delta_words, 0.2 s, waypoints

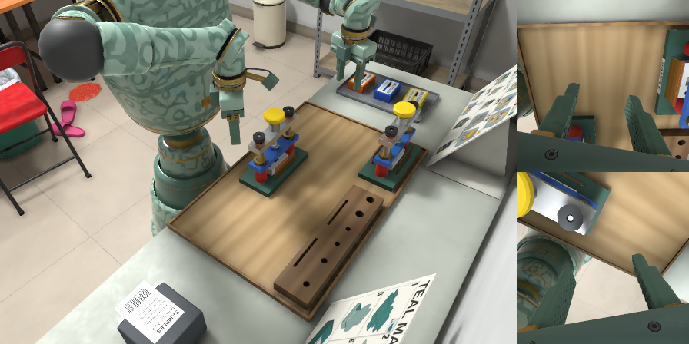R -74 605 740, 0 100 0, 6 0 -100, 62. L 218 632 965, 0 100 0, 62 0 -78, 50. Base. Camera 822, -3 71 70, 100 4 0

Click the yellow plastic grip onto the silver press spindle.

R right 6 down 5 near 38 ccw 3 L right 1 B500500500
